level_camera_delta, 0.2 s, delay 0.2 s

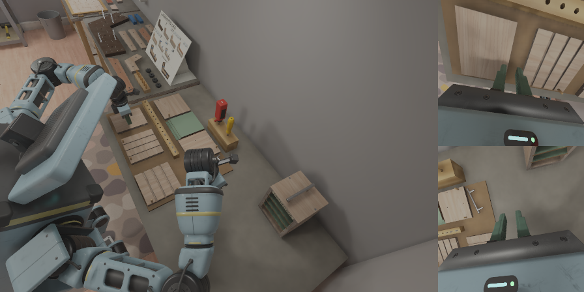R 75 702 377, 34 92 21, 53 0 -85, 20. L -357 854 772, 6 100 4, 52 0 -85, 20. Base. Camera 944, 9 79 60, 99 -11 0

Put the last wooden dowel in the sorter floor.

R500500500500500500500 L517500596505500492500
